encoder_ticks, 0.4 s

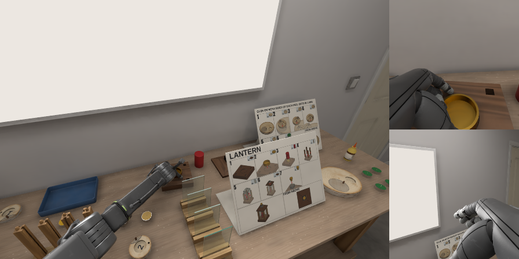R joints 113 59 -57 97 -91 71 -113, 509 -216 675, 37 69 -62, 92 -19 33, 81, tips 13 -10 103, 18 89 104, 3 89 105, -11 90 102, -24 88 86. L joints 38 28 -34 59 4 -46 100, 699 331 42, 51 -28 -81, -50 -87 -1, 49, tips 13 3 105, 12 -81 106, 6 -37 62, -8 -34 56, -18 -33 50. Torso joints 869. Base. Head 20 31. Camera 139 30 662, 80 29 -52, 34 -94 0
3338,2719,1405,3157,1017,2852,763,81,13,-10,103,18,89,104,3,89,105,-11,90,102,-24,88,86,2485,2363,1660,2723,2096,1523,3183,49,13,3,105,12,-81,106,6,-37,62,-8,-34,56,-18,-33,50,869,0,0,2048,2276,2404

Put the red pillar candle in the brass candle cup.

3338,2720,1405,3157,1018,2852,763,81,13,-10,103,18,89,104,3,89,105,-11,90,102,-24,88,86,2444,2442,1694,2923,2147,1393,3163,49,13,3,105,13,-81,106,6,-37,62,-8,-34,56,-18,-33,50,869,0,0,2048,2276,2404
